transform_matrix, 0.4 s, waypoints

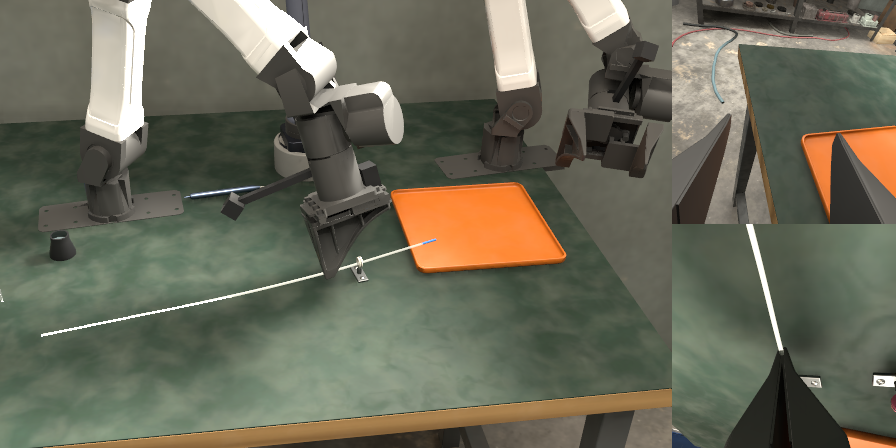R 300 -43 19, 27 21 -94, -96 -2 -28, 0. L 280 350 118, 84 -44 -32, -45 -89 5, 75. Camera 1134 -260 642, -81 22 -54, 26 97 1
right matrix: 0.075 -0.961 0.267 0.300 -0.977 -0.017 0.215 -0.043 -0.202 -0.277 -0.939 0.019; gripper: 0.000
left matrix: 0.312 -0.447 0.838 0.280 -0.102 -0.893 -0.438 0.350 0.945 0.051 -0.324 0.118; gripper: 0.075

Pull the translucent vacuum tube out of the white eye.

right matrix: 0.058 -0.962 0.267 0.296 -0.978 -0.001 0.209 -0.051 -0.201 -0.274 -0.941 0.019
left matrix: 0.311 -0.448 0.838 0.280 -0.103 -0.893 -0.439 0.350 0.945 0.050 -0.324 0.118
